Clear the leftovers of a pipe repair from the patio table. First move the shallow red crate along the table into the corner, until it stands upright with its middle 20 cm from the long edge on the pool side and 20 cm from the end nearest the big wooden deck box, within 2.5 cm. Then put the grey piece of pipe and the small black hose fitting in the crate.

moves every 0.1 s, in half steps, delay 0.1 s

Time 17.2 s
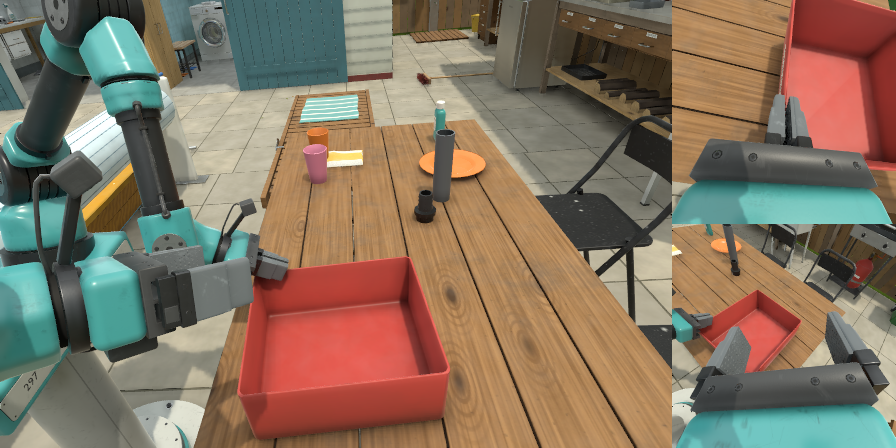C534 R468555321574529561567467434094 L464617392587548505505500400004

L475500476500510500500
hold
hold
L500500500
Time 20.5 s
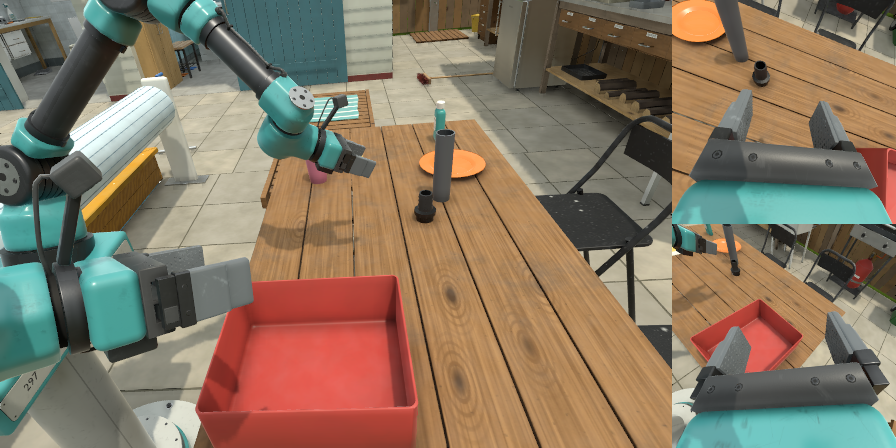C534 R468554321574529561567466434094 L513590455585548521524500403076

L569490580500490500505
L568490578500492500500
L569490580500492500505
L570490578500492498500
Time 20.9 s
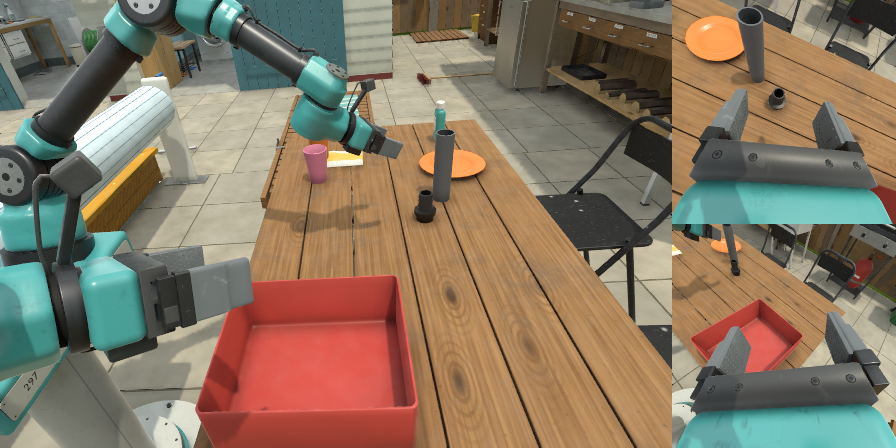C534 R468555322574529561567466434094 L526588470584548526530501405086

L570494578500492498505
L572500577500492500500
L573506575500492500500
L564514560498494500500
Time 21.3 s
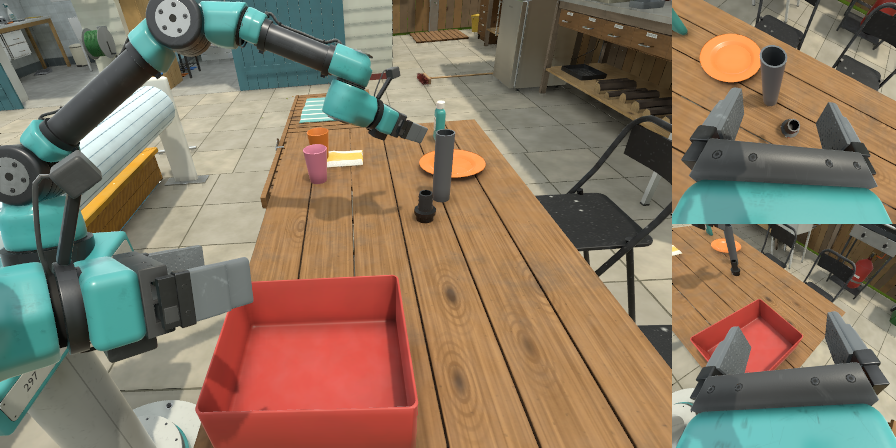C534 R468555321574529561567466434094 L542587488582548532536501407091

L553520545498496500500
L538522530500498498500
L523520514
L511510505
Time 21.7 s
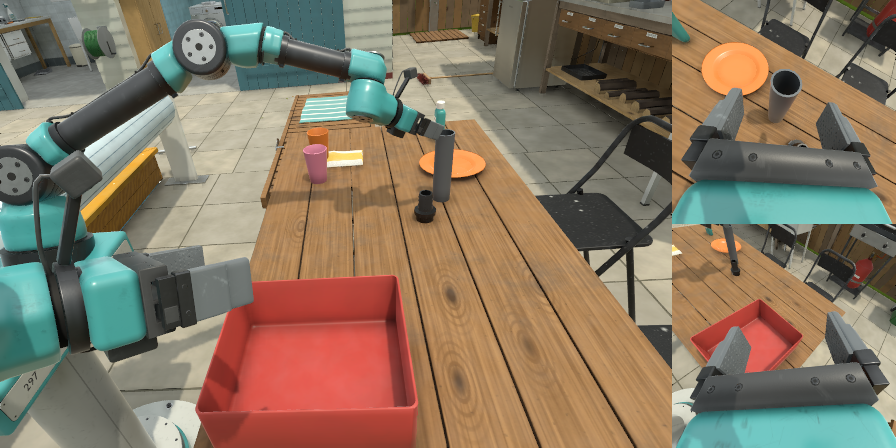C534 R468555321574529561567466434094 L552591497581547534539500408091

L502504500500500500500
hold
hold
hold
hold
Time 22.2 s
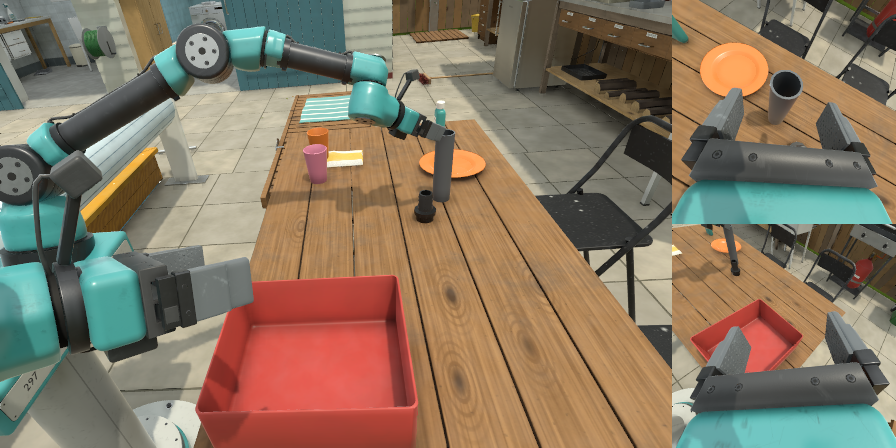C534 R468555322574529561567467434094 L552592497581547534539500408091

L514508503
L527518506
L540530512
L550536514
